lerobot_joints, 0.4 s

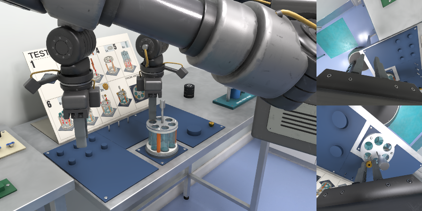R joints 104 -8 -107 91 -70 14 153, 458 53 90, 0 0 -100, -60 80 0, 17. L joints 123 46 -125 121 -70 14 23, 451 331 145, 0 0 -100, 67 -74 0, 29. Torso joints 776. Base. Camera -13 726 492, 51 -76 -42, -83 -56 1
{"right_j1.pos": 104.0, "right_j2.pos": -8.3, "right_j3.pos": -107.0, "right_j4.pos": 91.4, "right_j5.pos": -70.4, "right_j6.pos": 13.6, "right_j7.pos": 152.8, "right_grip.pos": 15, "left_j1.pos": 123.0, "left_j2.pos": 45.8, "left_j3.pos": -125.1, "left_j4.pos": 121.2, "left_j5.pos": -69.8, "left_j6.pos": 13.9, "left_j7.pos": 22.8, "left_grip.pos": 26, "t1.pos": 775.8, "forward.pos": 0.0, "left.pos": 0.0, "turn_left.pos": 0.0}

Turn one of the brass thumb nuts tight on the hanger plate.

{"right_j1.pos": 103.9, "right_j2.pos": -8.4, "right_j3.pos": -106.9, "right_j4.pos": 91.3, "right_j5.pos": -70.5, "right_j6.pos": 13.5, "right_j7.pos": 153.4, "right_grip.pos": 29, "left_j1.pos": 123.0, "left_j2.pos": 45.8, "left_j3.pos": -125.1, "left_j4.pos": 121.3, "left_j5.pos": -69.8, "left_j6.pos": 13.9, "left_j7.pos": 22.9, "left_grip.pos": 26, "t1.pos": 775.8, "forward.pos": 0.0, "left.pos": 0.0, "turn_left.pos": 0.0}
